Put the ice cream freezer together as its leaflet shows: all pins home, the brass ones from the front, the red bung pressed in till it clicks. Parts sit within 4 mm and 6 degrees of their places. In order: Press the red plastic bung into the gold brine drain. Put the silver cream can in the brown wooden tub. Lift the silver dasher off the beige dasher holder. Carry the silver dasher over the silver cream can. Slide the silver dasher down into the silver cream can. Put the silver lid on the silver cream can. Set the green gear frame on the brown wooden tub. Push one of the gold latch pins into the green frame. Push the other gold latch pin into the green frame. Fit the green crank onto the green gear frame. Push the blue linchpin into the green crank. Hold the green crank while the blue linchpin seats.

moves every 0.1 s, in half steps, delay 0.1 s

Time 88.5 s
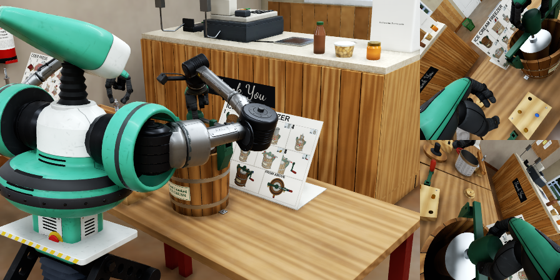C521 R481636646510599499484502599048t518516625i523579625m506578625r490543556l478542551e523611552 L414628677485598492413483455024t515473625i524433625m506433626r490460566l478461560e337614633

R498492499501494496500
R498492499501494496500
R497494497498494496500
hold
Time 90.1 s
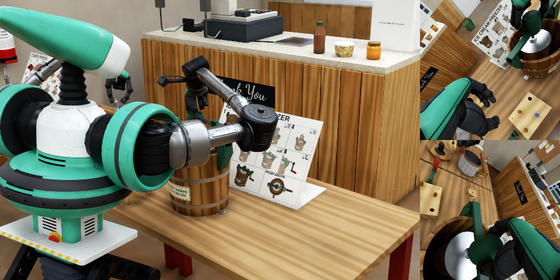C521 R481637646512599500480502598048t515516625i524579625m506578625r490543556l478542551e523612551 L414628677485598492412483455024t515473625i524433625m506433626r490460566l478461560e337614633

R498484499
R498484499
hold
R500490497
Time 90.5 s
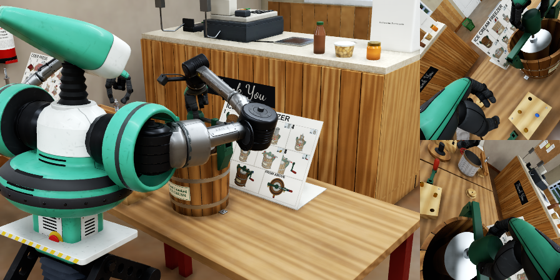C521 R481636646512599500480503598048t515516625i524579625m506578626r490543556l478542551e523611552 L414628677485598492413482455024t515473625i524433625m506433626r490460566l478461560e337614633

hold
hold
R498494499
R498494499500502500500
R496494499500506500500
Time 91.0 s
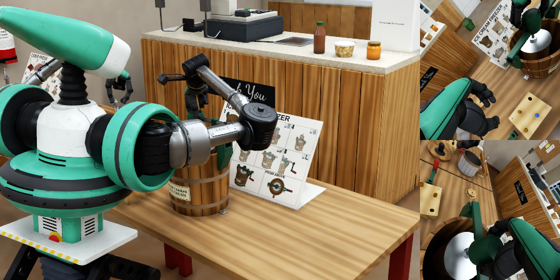C521 R482636646512599500481503598048t515516625i524579625m506578626r490543556l478542551e523611552 L414628677485598492412483455024t515473625i524433625m506433626r490460566l478461560e337614633

hold
R497494497500502500500
R498494499
hold
hold
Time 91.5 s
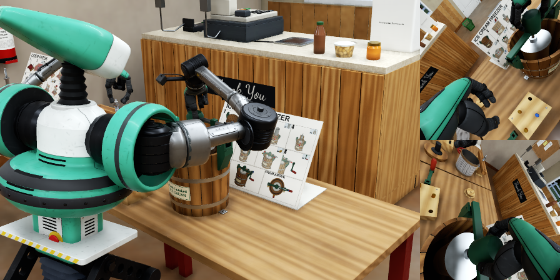C521 R481636646511599500483502599048t515516625i524579625m506578626r490543556l478542551e523611552 L414628677485598492413483455024t515473625i524433625m506433626r490460566l478461560e337614633

R500500497
R500506497
hold
R498496499
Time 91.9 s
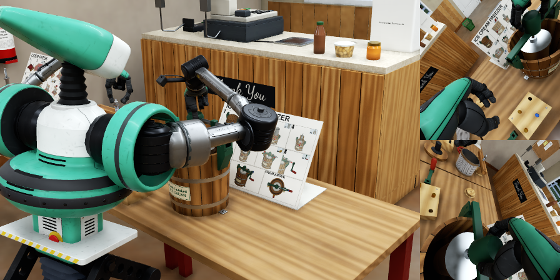C521 R481637646511599500483502599048t515516625i524579625m506578626r490543556l478542551e523612552 L414628677485598492413483455024t515473625i524433625m506433626r490460566l478461560e337614633

hold
hold
R500502497
R500510497
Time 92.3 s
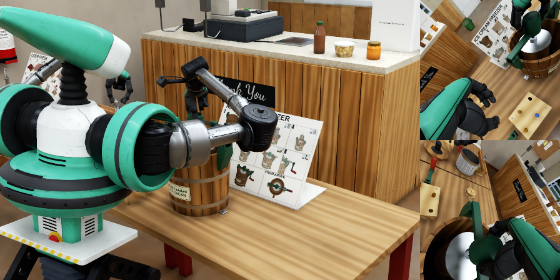C521 R481638646511599500483502599048t515516625i524579625m506578626r490543556l478542551e523612551 L414628677485598492412483455024t515473625i524433625m506433626r490460566l478461560e337614633

R500516497
R498514499
R497512497
R497508497
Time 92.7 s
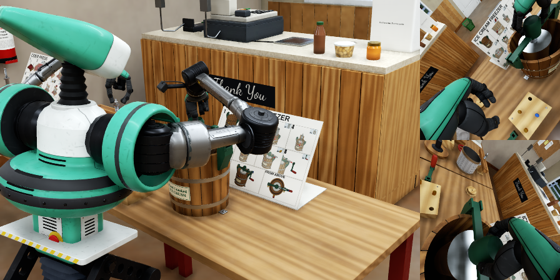C521 R481643646511599500483502599048t515516625i524579625m506578626r490543556l478542551e523614551 L414628677485598492413482455024t515473625i524433625m506433626r490460566l478461560e337614633

R498502499
Rt500539487
R500494497
hold
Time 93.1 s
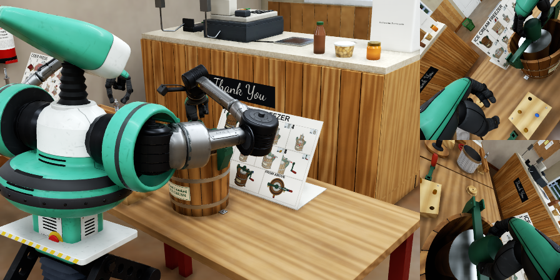C521 R481644646511599500483502599048t515516624i524579625m506578626r490543556l478542551e523615551 L414628677485598492413483455024t515473625i524433625m506433626r490460566l478461560e337614633

R498500499500500500500t500530492i498484497m500485496
Rt500510499i499495500m500495499
Rt501500500i500501500m500501500
Rt500499500i500501500m500501500
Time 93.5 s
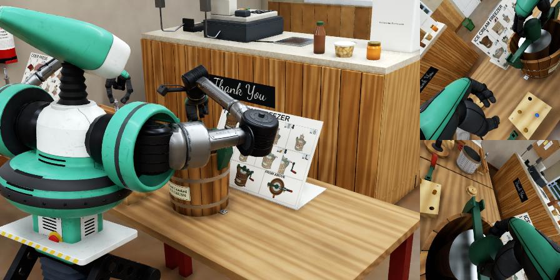C521 R481644646511599500483502599053t515513625i524581625m506580626r490543556l478542551e523615550 L414628677485598492412483455024t515473625i524433625m506433626r490460566l478461560e337614633

Rt500499500i500502500m500502500
Rt500499500i500502500m500502500
Rt500495500i500506500m500505500r500499501l500499501
Rt500489499i500510500m500510500r500500503
Rt500491500i500509500r500498506l501498505
Rt500495500i500504500m500504500r500499504l500499504
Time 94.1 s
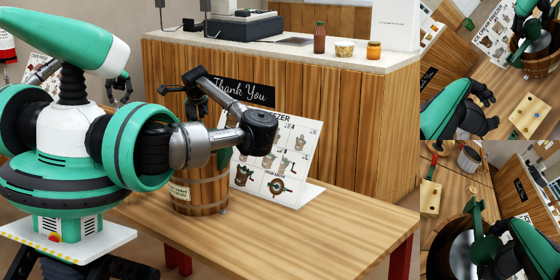C521 R481644646511599500483502599070t515504624i524590626m506589626r490542559l478540553e523615551 L414628677485598492412483455024t515473625i524433625m506433626r490460566l478461560e337614633

Ri500499500r500497504l500499503
Rt500501500r500498503l501499503
Rr500499503l501499503
hold
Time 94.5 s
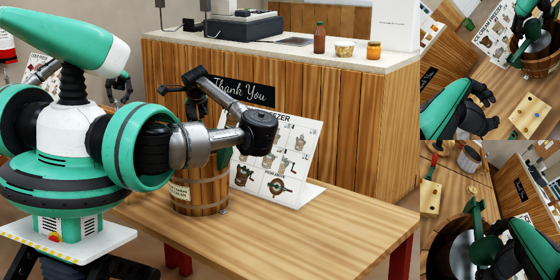C521 R481644646511599500483502599071t514504624i524590626m506590626r490539564l479539557e523615551 L414628677485598492412483455024t515473625i524433625m506433626r490460566l478461560e337614633

Rr500500502l500500502
Rr500501502
hold
R501486498 L498492499500496500500t500501500i500499500m500499500
R501464498 L494482498501490498500
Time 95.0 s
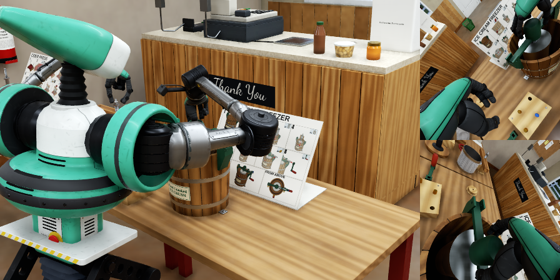C521 R481643646511599500483502599071t514504624i524589626m506590626r490540566l479539559e523614551 L414627677485598492413483454025t515473625i524433625m506433626r490460566l478461560e337614633

R500446500 L487490497503478497500
R498436499 L480520496505464497500
R516442487500504500500 L478550495507456495500
R544458466502512501500e522494467 L477568494507452495500
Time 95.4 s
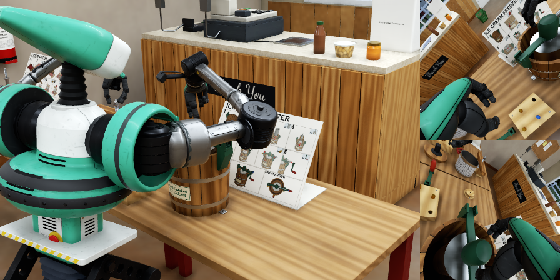C521 R484630644511599500486502599071t514504624i524589626m506590626r490541567l479539559e523609551 L410633677490599492430488430026t514474625i524432625m506433626r490460566l478461560e329614629

R569474448505516504500 L477576494505452497500
R585488435505520504500 L478580495506452499500
R591496430502522504500 L480582496507454501500
R590498429502522504500 L480584496507454501500
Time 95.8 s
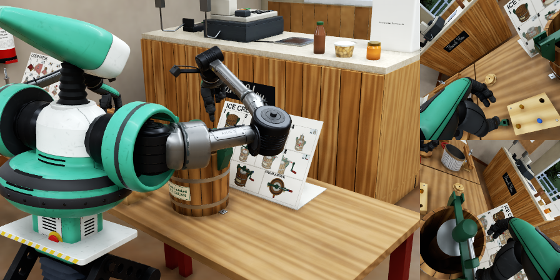C521 R502627630508600502501498600071t514504624i524589626m506590626r490541567l479539559e532610535 L405651676493600494459492409026t514474625i524432625m506433626r490460566l478461560e321614622

R590498432503522505500 L478586495507454501500
R590500432502522504500 L478588495507452504500
R590500432502520504500 L480590496507452504500
R590502432502520504500 L481590495507454504500
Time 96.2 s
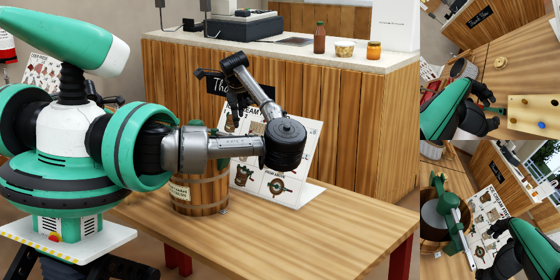C521 R521627615505600504517495598071t514504624i524589626m506590626r490541567l479539559e536610514 L400671675493600497493497400026t514474625i524432625m506433626r490460566l478461560e321618621

R590502432501522506500 L483578496506460505500
R589502433501522506500 L487560497505470504500
R577502442500518503500 L493538499503480503500
R558500455502512501500
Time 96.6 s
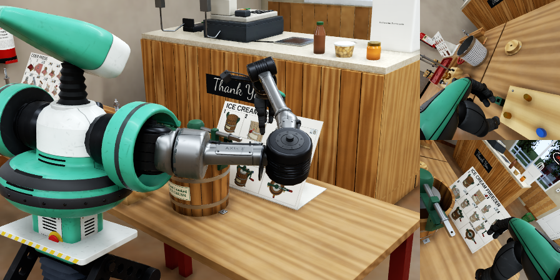C521 R539628601502600505531495595071t514504624i524589626m506590626r490541567l479539559e535609496 L398682674491600499513500401026t514474625i524432625m506433626r490460566l478461560e324625622

R537500471500508503500 L498502499
hold
hold
hold
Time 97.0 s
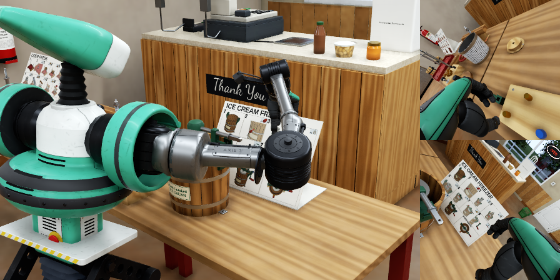C521 R542628599501600505534495594071t514504624i524589626m506590626r490541567l479539559e534608492 L398682674491600499513500401026t514474625i524432625m506433626r490460566l478461560e324625622

hold
hold
R500500500
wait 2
R500500500 L498522499e499496502
L497544497e500504500
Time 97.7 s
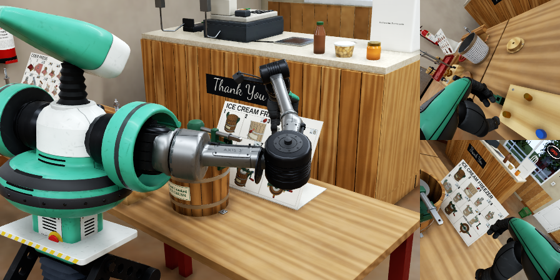C521 R542628599501600504534495594071t514504624i524589626m506590626r490541567l479539559e535608493 L398684674491600499513500401026t514474625i524432625m506433626r490460566l478461560e325625623

L498550499
L498548499
L500540500
L500532500
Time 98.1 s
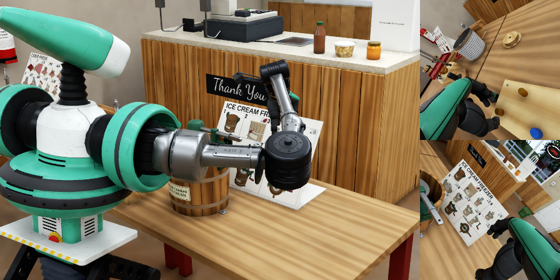C521 R542628599501600504534495594071t514504624i524589626m506590626r490541567l479539559e535608493 L397693674490600499513500401026t514474625i524432625m506433626r490460566l478461560e326628622

L500518500
hold
hold
Lt501496500i500503500m500503500
Lt501493500i500505500m500505500
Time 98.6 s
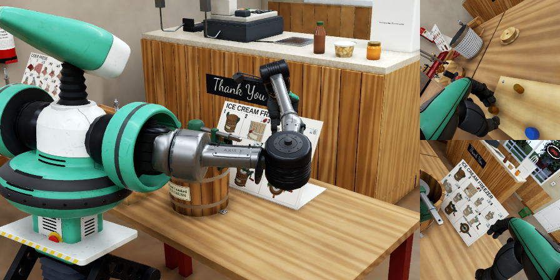C521 R542628599501600505534495594071t514504624i524589626m506590626r490541567l479539559e535608493 L397697674491600499513500401023t515472625i524434626m506434626r490460566l478461560e326629622

Li500505500m500505500
Lt500494500i500506500m500506500
Lt500495500i500506500m500506500
Lt500495500i500506500m500506500
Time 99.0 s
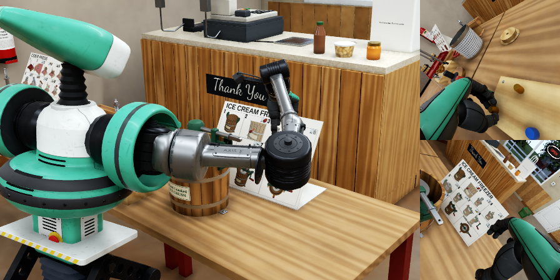C521 R542628599501600504534495594071t514504624i524589626m506590626r490541567l479539559e535608493 L397697674491600499513500401010t515465625i524441626m506441626r490460566l478461560e326629622

Lt500499500i500506500m500503500
Lt500496498i499502499m500502498
Lt500491497i499503499m500503498r500500499l501500498
Lt501486495i499504498m500505497r500500497
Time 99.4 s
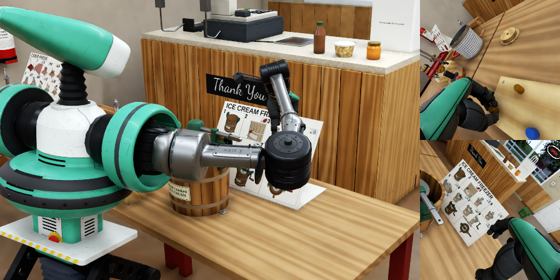C521 R542628599501600504534495594071t514504624i524589626m506590626r490541567l479539559e535608493 L397697674491600499513500401008t515465624i524442626m506442625r490460565l479461559e326629622

Li499505498l501500497
Li499506497m500506497r500500497
Lr500500497l501500497
hold
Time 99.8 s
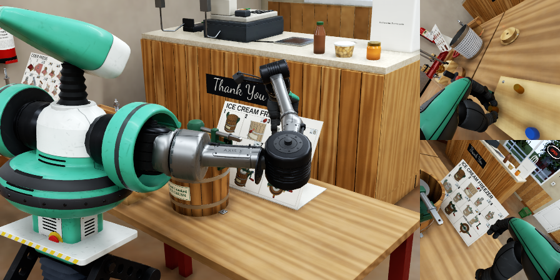C521 R542628599501600504534495594071t514504624i524589626m506590626r490541567l479539559e535608493 L397697674491600499513500401006t515464624i524442625m506442625r490460562l479461556e326629622

Lm500506498r500500497l500500498
L500496500r500499497l500500498
L500478500
L498458499r500499498l500499498
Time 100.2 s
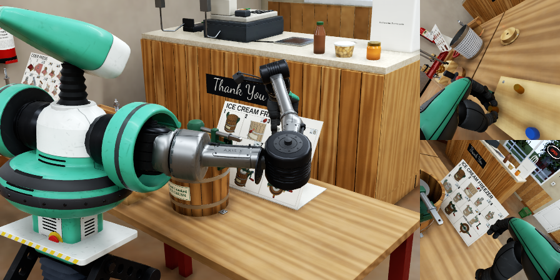C521 R542628599501600504534495594071t514504624i524589626m506590626r490541567l479539559e535608493 L397695674491600499513500401006t515464624i525442625m506442626r490459558l479461553e326628622

L500446497
L501442498
L507446498504500495500r500499499l500499499
L512454495508500491500
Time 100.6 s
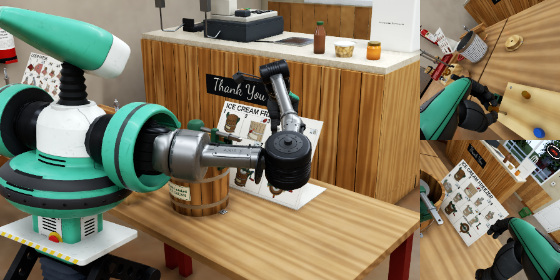C521 R542628599501600504534495594071t514504624i524589626m506590626r490541567l479539559e535608493 L398682673493600501513502401006t515464624i525442625m506442626r490459557l478459552e324625622

L531462487518500478500
L549468478528498466500r499499499l500499499
L556470473533498460500
L555470471536498457500
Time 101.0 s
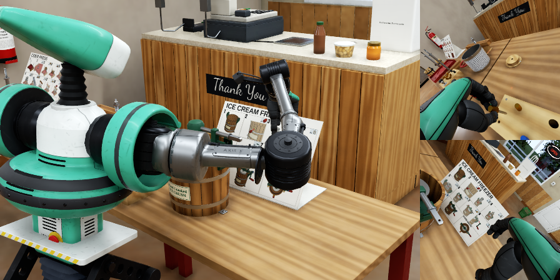C521 R542628599501600504534495594071t514504624i524589626m506590626r490541567l479539559e535608493 L408675670514597519516517403006t515464624i525442625m506442626r490458556l478458551e321624620

L554470467536498457500
L554470467536496457500e506520499
L550470468534496458500t502489497r500499500e514528501
L547470469534496458500
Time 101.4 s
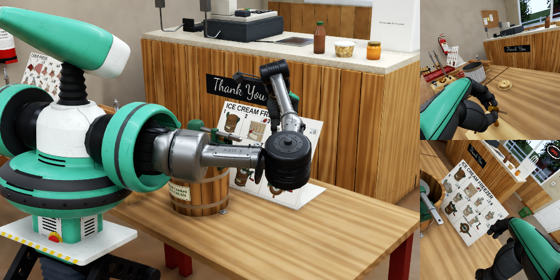C521 R542628599501600504534495594071t514504624i524589626m506590626r490541567l479539559e535608493 L422667664545576546529537411007t515464624i525442625m506442626r490457556l478458551e323628620

L545472467535496461500
L544472466535496461500
L542470465535494461500
L542470465536494460500
